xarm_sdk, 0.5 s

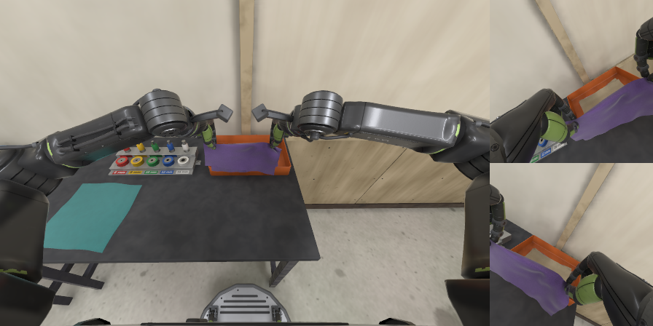R 500 -87 1074, 15 15 -98, 99 1 15, 0, tips 15 41 123, 16 55 124, 6 45 63, -10 43 56, -22 42 51. L 496 97 1073, 14 -15 -98, -99 1 -14, 0, tips 16 -39 123, 17 -53 124, 7 -45 63, -10 -43 56, -22 -42 51. Base. Head 0 46. Camera 104 0 1396, 69 0 -72, 0 -100 0
right.set_servo_cartesian([499.6, -86.7, 1074.1, 171.3, -8.6, 92.0])
right.set_gripper_position(0)
right.move_thumb(14.9, 40.5, 123.2)
right.move_index(16.4, 54.5, 124.5)
right.move_middle(6.5, 44.6, 62.9)
right.move_ring(-9.9, 42.5, 55.9)
right.move_little(-21.8, 41.7, 50.8)
left.set_servo_cartesian([496.1, 96.9, 1073.5, -171.8, -8.2, -91.7])
left.set_gripper_position(0)
left.move_thumb(15.5, -38.9, 123.2)
left.move_index(16.8, -53.4, 123.6)
left.move_middle(6.7, -45.2, 62.6)
left.move_ring(-10.1, -42.6, 55.7)
left.move_little(-22.0, -41.8, 50.8)
base.move(0.0, 0.0, 0.0)
head.move(0.0, 45.9)

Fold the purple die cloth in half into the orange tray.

right.set_servo_cartesian([527.1, -112.9, 1075.1, 171.2, -8.6, 92.0])
right.move_thumb(15.7, 47.7, 120.7)
right.move_index(17.6, 47.4, 121.9)
right.move_middle(6.4, 44.4, 63.1)
right.move_ring(-10.0, 42.7, 55.8)
right.move_little(-21.2, 41.0, 51.2)
left.set_servo_cartesian([522.6, 70.4, 1073.8, -171.6, -8.3, -91.8])
left.move_thumb(15.7, -45.0, 121.2)
left.move_index(17.7, -48.8, 121.4)
left.move_middle(6.6, -45.3, 62.6)
left.move_ring(-10.3, -42.8, 55.6)
left.move_little(-21.6, -41.8, 50.7)
base.move(0.1, 0.0, 0.0)
